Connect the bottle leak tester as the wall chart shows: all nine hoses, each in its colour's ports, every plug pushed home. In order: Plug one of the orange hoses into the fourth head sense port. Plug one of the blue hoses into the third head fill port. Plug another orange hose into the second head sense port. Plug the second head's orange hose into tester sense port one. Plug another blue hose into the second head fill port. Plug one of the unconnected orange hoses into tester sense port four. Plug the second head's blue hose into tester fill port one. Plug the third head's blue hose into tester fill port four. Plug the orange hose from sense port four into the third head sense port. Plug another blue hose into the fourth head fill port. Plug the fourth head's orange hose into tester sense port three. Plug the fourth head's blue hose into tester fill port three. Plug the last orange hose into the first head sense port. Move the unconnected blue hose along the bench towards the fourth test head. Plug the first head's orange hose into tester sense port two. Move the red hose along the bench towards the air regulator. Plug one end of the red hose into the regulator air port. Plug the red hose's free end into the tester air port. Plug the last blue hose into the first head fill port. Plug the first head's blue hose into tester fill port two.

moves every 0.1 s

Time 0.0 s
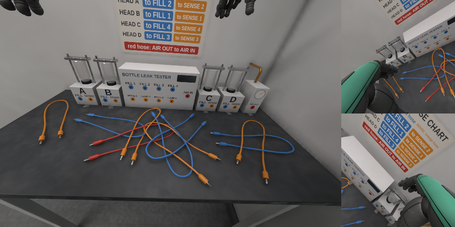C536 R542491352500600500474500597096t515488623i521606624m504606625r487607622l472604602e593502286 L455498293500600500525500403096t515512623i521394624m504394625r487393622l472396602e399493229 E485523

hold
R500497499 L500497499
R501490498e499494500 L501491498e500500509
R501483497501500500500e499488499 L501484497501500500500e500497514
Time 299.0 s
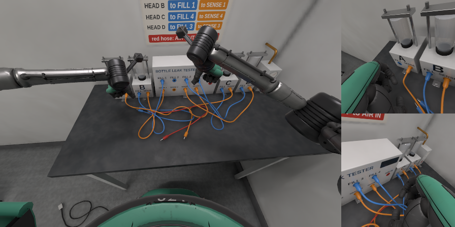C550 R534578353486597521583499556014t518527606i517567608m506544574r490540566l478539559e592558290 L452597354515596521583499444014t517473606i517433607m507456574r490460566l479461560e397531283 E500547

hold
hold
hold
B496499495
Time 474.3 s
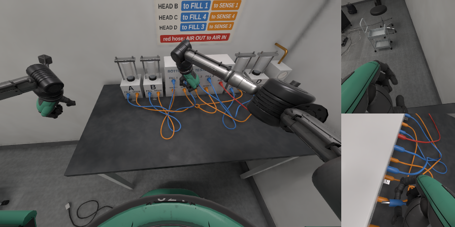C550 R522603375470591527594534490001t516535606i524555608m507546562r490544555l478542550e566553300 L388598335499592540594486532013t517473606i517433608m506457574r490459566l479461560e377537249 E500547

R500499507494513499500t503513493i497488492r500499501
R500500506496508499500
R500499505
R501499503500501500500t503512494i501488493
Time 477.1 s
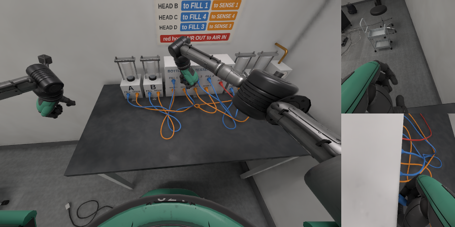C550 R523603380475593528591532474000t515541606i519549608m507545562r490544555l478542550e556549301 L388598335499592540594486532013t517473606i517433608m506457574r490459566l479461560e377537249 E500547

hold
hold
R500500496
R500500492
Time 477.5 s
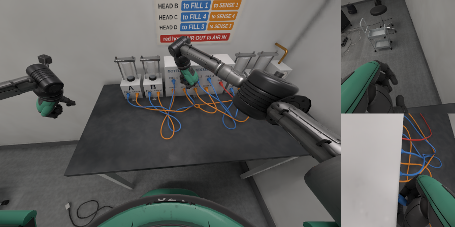C550 R523603379475593528591532474000t515541606i519549608m507545562r490544555l478542550e557549301 L388598335499592540594486532013t517473606i517433608m506457574r490459566l479461560e377537249 E500547

R501500489
R502500487
R503501487501497500500
R503501487502493500500t505518488i504483486
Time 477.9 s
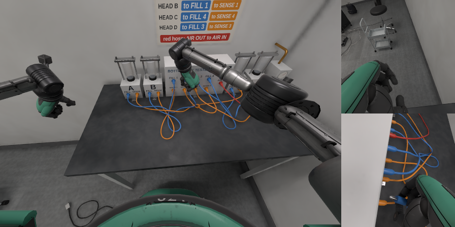C550 R523603374475593528591533476000t515541606i519549608m507545562r490544555l478542550e564552300 L388598335499592540594486532013t517473606i517433608m506457574r490459566l479461560e377537249 E500547

R504501489504488501500t506520486i505482484
R505502491504485501500t506522484i505480482
R505502493504487501500t506523483i505479481
R504502494503491501500
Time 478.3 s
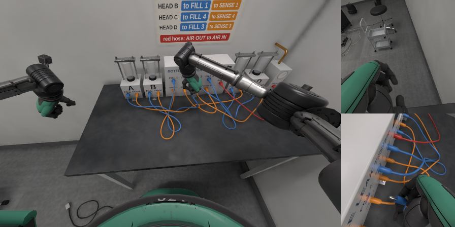C550 R525604370468591528594534495000t515541606i520549608m507545562r490544555l478542550e575555298 L388598335499592540594486532013t517473606i517433608m506457574r490459566l479461560e377537249 E500547

R502501497501495500500t506522484i505480482
R501500499500498500500t505518488i504483486
Rt505517489i504484487
hold
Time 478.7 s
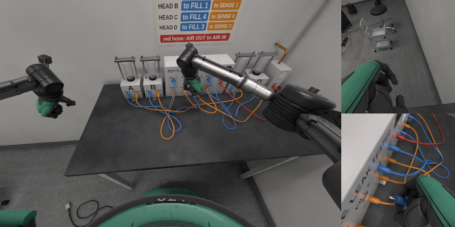C550 R526604369467590528594535500000t515541606i519549608m507545562r490544555l478542550e578556297 L388598335499592540594486532013t517473606i517433608m506457574r490459566l479461560e377537249 E500547

R500500498
R501500491
R502499483
R503500477500500499500e516501494
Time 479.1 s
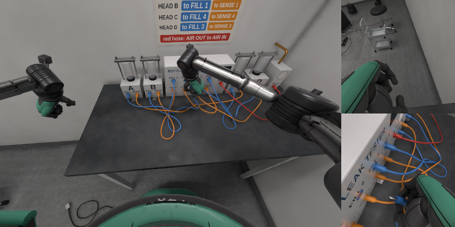C550 R526604366467590528594535500000t515541606i519549608m507545562r490544555l478542550e581557295 L388598335499592540594486532013t517473606i517433608m506457574r490459566l479461560e377537249 E500547

R505501473501499497500t505518488i504483486
R508503469501499495500t506520486i505481484
R510506467502498493500t506522484i505480482
R512509467502497491500t507523483i506479481r500500501
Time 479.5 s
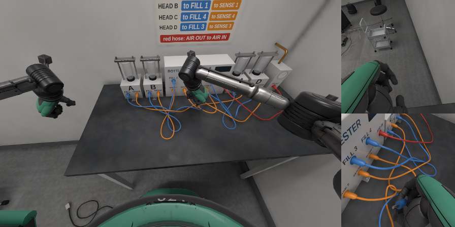C550 R529605353472591530596528502000t515542606i519549608m507545562r490544555l478542550e588558292 L388598335499592540594486532013t517473606i517433608m506457574r490459566l479461560e377537249 E500547

R513511470502497490500
R508508481502499493500
hold
hold
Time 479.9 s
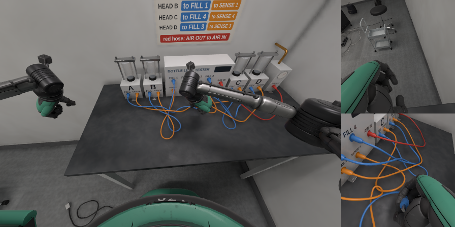C550 R533608345481593532598519505000t515542606i519549608m507545562r490543556l478542551e592560289 L388598335499592540594486532013t517473606i517433608m506457574r490459566l479461560e377537249 E500547

R500500500500500500500r500500499
hold
hold
hold
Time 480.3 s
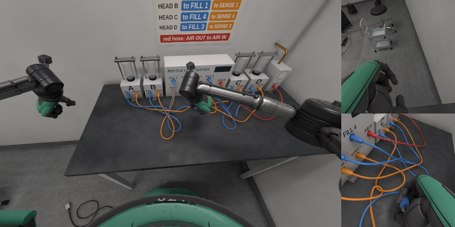C550 R533608345481593532598519505000t515542606i519549608m507545562r490543556l478542550e592560289 L388598335499592540594486532013t517473606i517433608m506457574r490459566l479461560e377537249 E500547

hold
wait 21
R504500496
R509501492500499499500
R513503489501498499500
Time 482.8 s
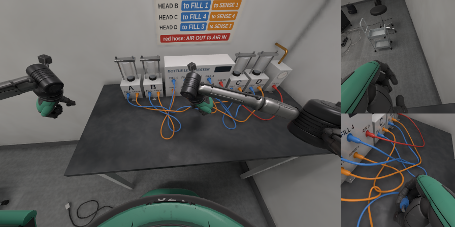C550 R535609343481593532598518506000t515542606i519549608m507545562r490543556l478542550e594560288 L388598335499592540594486532013t517473606i517433608m506457574r490459566l479461560e377537249 E500547

R515505487501497498500
R516506486501496497500
R517507486502494496500
R517508486503493495500
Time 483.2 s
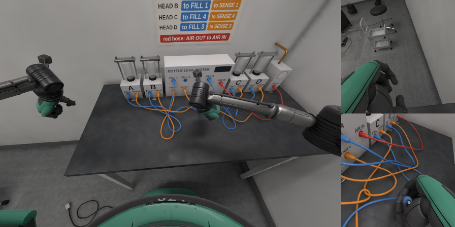C550 R542611337482593533598514512000t515542606i519549608m507545562r490543556l478542550e601560283 L388598335499592540594486532013t517473606i517433608m506457574r490459566l479461560e377537249 E500547

R517509486503493495500
R517510488503493495500
R517511489503493495500
R516512489503493496500e515495487
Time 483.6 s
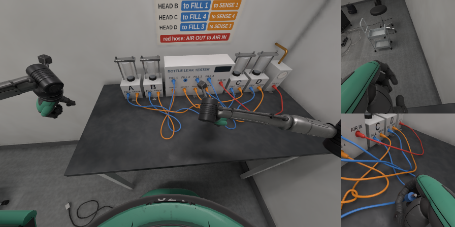C550 R548615333485592535597507522000t515542606i519549608m507545562r490543556l478542550e609560276 L388598335499592540594486532013t517473606i517433608m506457574r490459566l479461560e377537249 E500547

R515513490503493496500
R514512491503495497500
R512512492502496498500
R510511494
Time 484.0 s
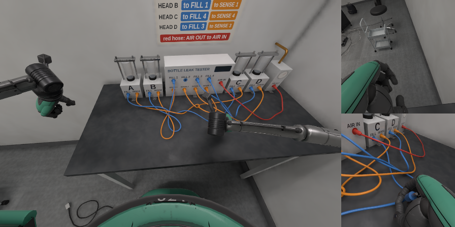C550 R555620329486591538595501531000t515542606i519549608m507545562r490543556l478542550e614558271 L388598335499592540594486532013t517473606i517433608m506457574r490459566l479461560e377537249 E500547

R509510495
R507508496
R505507497500500499500
hold
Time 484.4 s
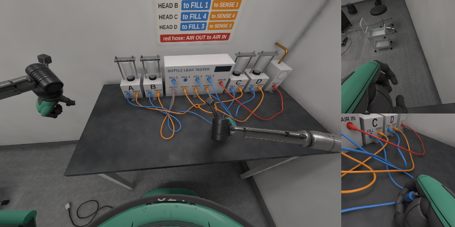C550 R558624327487591539595500532000t515542606i519549608m507545562r490543556l478542550e616559268 L388598335499592540594486532013t517473606i517433608m506457574r490459566l479461560e377537249 E500547

R501502499
R500500500
hold
hold
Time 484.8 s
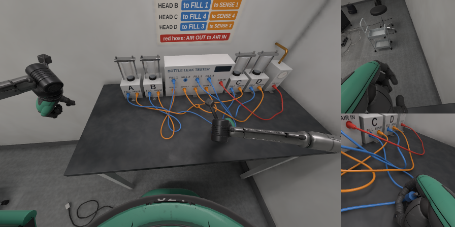C550 R558625327487591538595500532000t515542606i519549608m507545562r490543556l478542550e615559268 L388598335499592540594486532013t517473606i517433608m506457574r490459566l479461560e377537249 E500547

hold
hold
hold
hold
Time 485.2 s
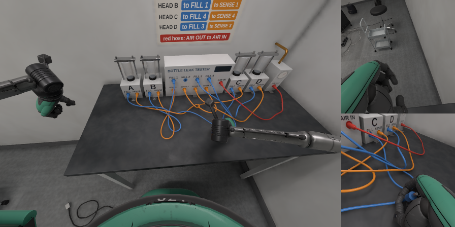C550 R558625327487591538595500532000t515542606i519549608m507545562r490543556l478542550e615559268 L388598335499592540594486532013t517473606i517433608m506457574r490459566l479461560e377537249 E500547

hold
hold
hold
hold
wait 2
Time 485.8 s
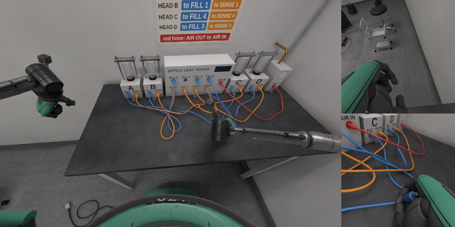C550 R558625327487591538595500532000t515542606i519549608m507545562r490543556l478542550e615559268 L388598335499592540594486532013t517473606i517433608m506457574r490459566l479461560e377537249 E500547

hold
hold
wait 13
Rt506522484i505480482r500500501
Rt505512492i503490489m500499503r500499502l501498502
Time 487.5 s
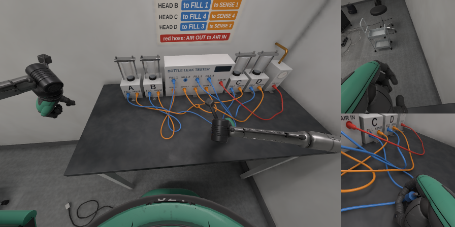C550 R558625327487591538595500532000t515542606i519549608m507545562r490543556l478542550e615559268 L388598335499592540594486532013t517473606i517433608m506457574r490459566l479461560e377537249 E500547

Rt503497498i499507497m500499507r500498506l501497506
Rt502486502i498517500m500498508l501498506
Rt502486502i498518501m499500509l500499504
Rt501489503i498515502m499500507r500500502
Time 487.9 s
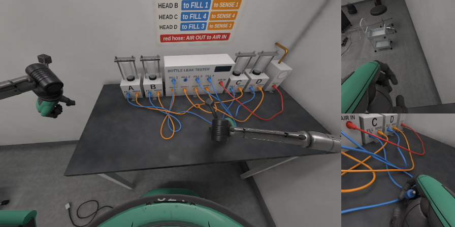C550 R558625327487591538595500532007t517531607i518563607m507543572r490541562l479539557e615559268 L388598335499592540594486532013t517473606i517433608m506457574r490459566l479461560e377537249 E500547

Rt500496500i498510501m499501505r500500502l500500502
Rr500500502
R502500499i499504500r500500502l501500502
R506500496i500502500
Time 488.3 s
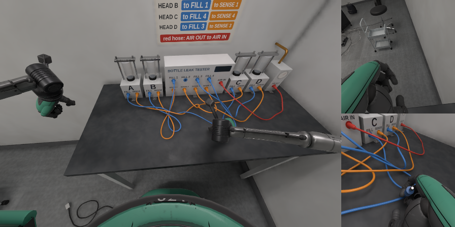C550 R559625326487591538595500532016t517527607i517571608m506545577r490541564l479539559e616559268 L388598335499592540594486532013t517473606i517433608m506457574r490459566l479461560e377537249 E500547

R511499492i500501500r500499501
R516498490i499500500m500499499r500499501
R520497488i499499500
R522496487i500497500m501499498
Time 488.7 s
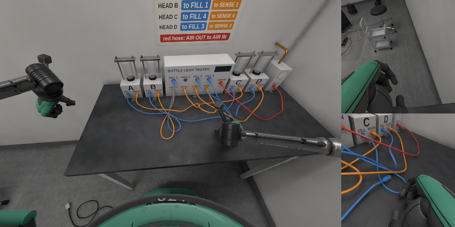C550 R566624322487591538595500532015t517527607i517571608m506544576r490540565l479539559e620556262 L388598335499592540594486532013t517473606i517433608m506457574r490459566l479461560e377537249 E500547

R523494487500499500500i500496500
R524491488499497500500m500500499
R524487490499495500500i500498500
R523482494499494500500
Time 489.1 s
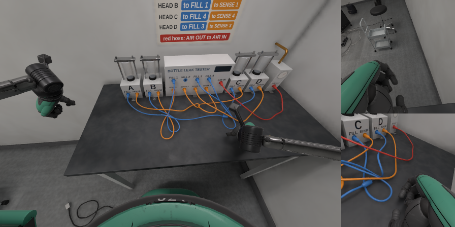C550 R576620317485592537593500537013t517527607i517567608m506543575r490540566l479539559e627548250 L388598335499592540594486532013t517473606i517433608m506457574r490459566l479461560e377537249 E500547

R520478497499493499500
R516476501499492499500
R512476504499493500500
R509478505499495500500
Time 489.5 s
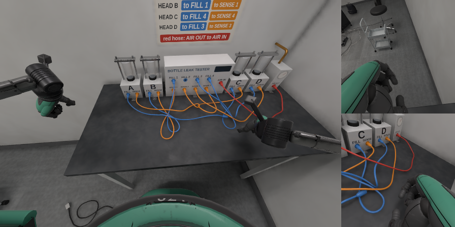C550 R582610318482592534588500547013t517527607i517567608m506543575r490540566l479539559e631540239 L388598335499592540594486532013t517473606i517433608m506457574r490459566l479461560e377537249 E500547

R506479505499496500500
R503482505
R502486505
R501493503
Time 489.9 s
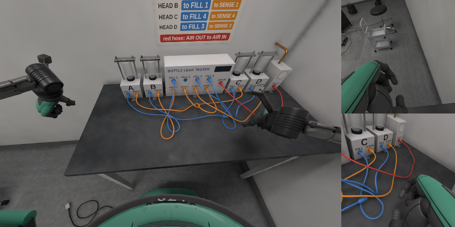C550 R584603320481593532587501549013t517527607i517567608m506543575r490540566l479539559e631537235 L388598335499592540594486532013t517473606i517433608m506457574r490459566l479461560e377537249 E500547

hold
hold
B500499500
B500493499
B499482497
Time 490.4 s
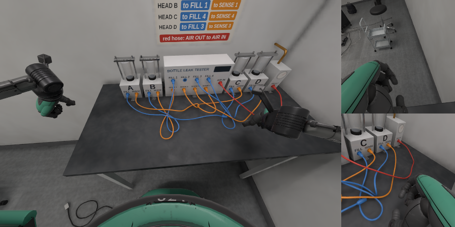C550 R584602320482593532587500549013t517527607i517567608m506543575r490540566l479539559e632537235 L389598335500592540594486532013t517473606i517433608m506457574r490459566l479461560e377537249 E500547

B498471496
B498462495
B498456493
B497451492
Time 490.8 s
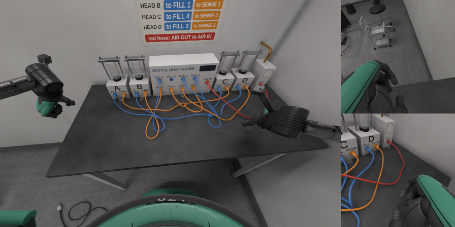C550 R584603320481593532587501549013t517527607i517567608m506543575r490540566l479539559e628537236 L388598335499592540594486532013t517473606i517433608m506457574r490459566l479461560e374537249 E500547

B497449492
B497449493
B497452493
B497457494
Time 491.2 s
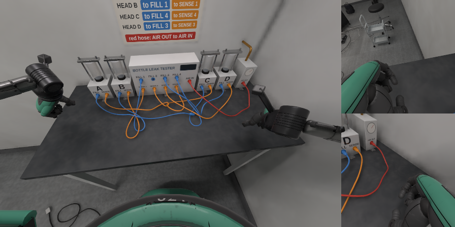C550 R584603320481593532587501549013t517527607i517567608m506543575r490540566l479539559e628537236 L388597335499592540594487532013t517473606i517433608m506457574r490459566l479461560e374537249 E500547

B498465495
B499475496
B499487498
hold
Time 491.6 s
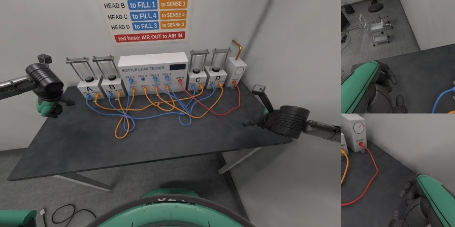C550 R583603320481593532587501549013t517527607i517567608m506543575r490540566l479539559e630537235 L388597335499592540594487532013t517473606i517433608m506457574r490459566l479461560e376537249 E500547

hold
hold
hold
hold
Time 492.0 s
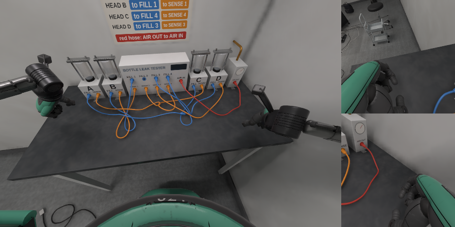C550 R584603320481593532587501549013t517527607i517567608m506543575r490540566l479539559e631537235 L388598335499592540594486532013t517473606i517433608m506457574r490459566l479461560e377537249 E500547

hold
hold
hold
L514500501500504500500
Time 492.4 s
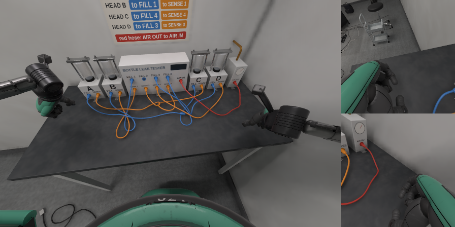C550 R584603320481593532587501549013t517527607i517567608m506543575r490540566l479539559e632537235 L388598335499592540594486532013t517473606i517433608m506457574r490459566l479461560e377537249 E500547

L530500502499508500500
L542500504498514501500
L548500505498519501500
L553501505498524502500
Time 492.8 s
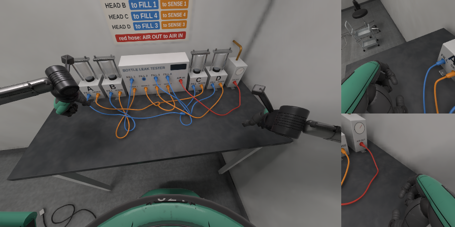C550 R584603320481593532587501549013t517527607i517567608m506543575r490540566l479539559e631537235 L405598337506593538598488514013t517473606i517433608m506457574r490459566l479461560e378537254 E500547

L557502505498527502500
L560502505498529502500e510501522
L561503506498530502500e511498524
L561503506499530502500e513499525
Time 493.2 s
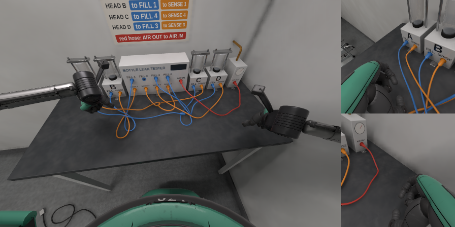C550 R584603320481593532587501549013t517527607i517567608m506543575r490540566l479539559e631537235 L431599339517594529596491473013t517473606i517433608m506457574r490459566l479461560e383538264 E500547

L561504506499530502500e514502525
L561504506499531503500e518502527
L561506506499531503500e520503527
L561507506500531503500e522503527
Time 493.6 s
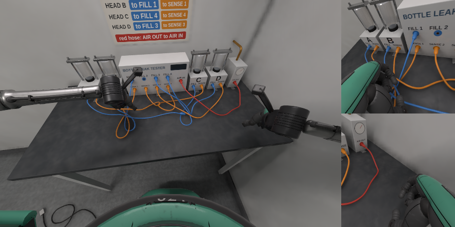C550 R584603320481593532587501549013t517527607i517567608m506543575r490540566l479539559e631537235 L461602341524596517570495429013t517473606i517433608m506457574r490459566l479461560e391539276 E500547

L561508506501530502500e524503526
L560510506501528502500e527504526
L559510506501527502500e530504525
L555512505501525502500e531506523
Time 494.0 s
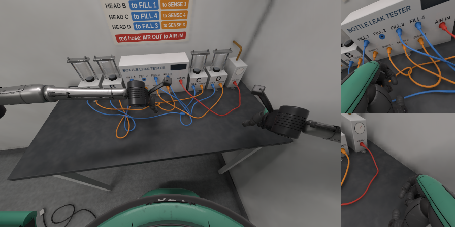C550 R584603320481593532587501549013t517527607i517567608m506543575r490540566l479539559e631537235 L486606343525597507535498407013t517473606i517433608m506457574r490459566l479461560e403540287 E500547

L550513505501521502500e530507520
L543514505501516501500e527508516
L536513505501512500500e525507513
L529514503501506500500
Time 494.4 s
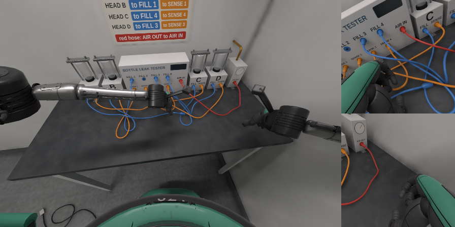C550 R584603320481593532587501549013t517527607i517567608m506543575r490540566l479539559e631537235 L503611345524597503515499401013t517473606i517433608m506457574r490459566l479461560e415543295 E500547

L522513502
L512508502501500499500
hold
hold
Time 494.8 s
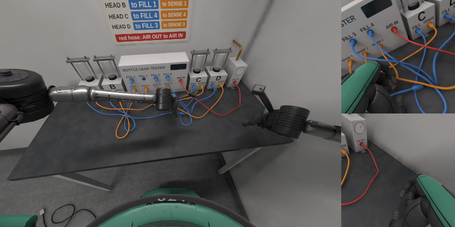C550 R584603320481593532587501549013t517527607i517567608m506543575r490540566l479539559e631537235 L509615346524597503513500401013t517473606i517433608m506457574r490459566l479461560e421546297 E500547

hold
hold
L502506503t500498500i500503500
L503513505i500503499
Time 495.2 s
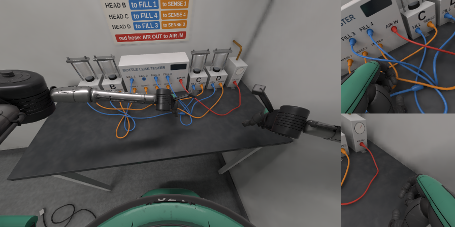C550 R584603320481593532587501549013t517527607i517567608m506543575r490540566l479539559e631537235 L509616346524597503513500401013t517473606i517434608m506457574r490459566l479461560e421546297 E500547

L503516504t501490497i502510496m500500498r500500498l500500498
L501516503500501500500t500498500i500501500m500499500r500501500l500501500
L500515502t500494498i501506498m500500499r500500499l500500499e505504501
L500514501t499503502i499497502m500500501r500500501l500500501
